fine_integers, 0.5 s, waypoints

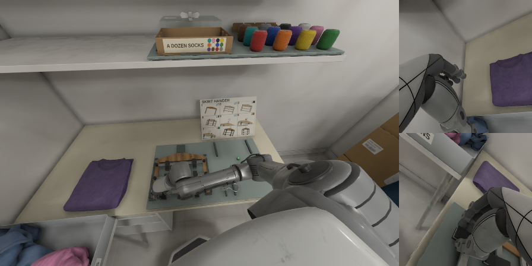R 426 7 818, 0 1 -100, 39 92 1, 19, tips 16 32 134, 25 67 135, 7 67 135, -11 46 60. L 496 450 1171, 0 0 -100, -100 0 0, 104, tips 9 10 133, 25 -112 135, 6 -113 135, -11 -113 131. Base. Head -29 46. Camera 125 -37 1535, 61 -34 -72, -48 -88 0
42599,713,81761,-6205,-30782,-92,1874,1557,3233,13397,2544,6741,13521,659,6713,13550,-1073,4646,6005,49553,44997,117124,22198,-22200,-9,10370,877,990,13309,2491,-11246,13485,647,-11257,13531,-1139,-11329,13127,0,0,0,-4993,7980

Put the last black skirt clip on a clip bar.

42707,696,80504,-5937,-30826,-71,373,1363,5256,12779,2456,5808,13259,609,5695,13143,-1069,4578,6016,49557,45007,117120,22196,-22197,-14,10370,877,990,13309,2492,-11246,13485,647,-11256,13531,-1140,-11329,13127,-8,-1,0,-4989,7979
